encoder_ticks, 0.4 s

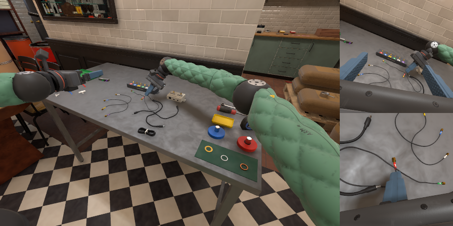R joints 90 -9 -93 46 131 -76 55, 846 380 49, -38 51 -77, 20 86 48, 0. L joints 56 110 -55 141 12 -32 -83, 599 517 252, 99 -3 -14, -1 -99 10, 110. Torso joints 568. Camera 144 32 463, 78 22 -59, 28 -96 0
3073,1943,987,2568,3535,1182,2668,0,2680,3301,1425,3652,2188,1683,1100,110,568

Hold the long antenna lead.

3078,1960,1001,2589,3525,1198,2541,0,2681,3301,1421,3651,2184,1683,1102,110,570
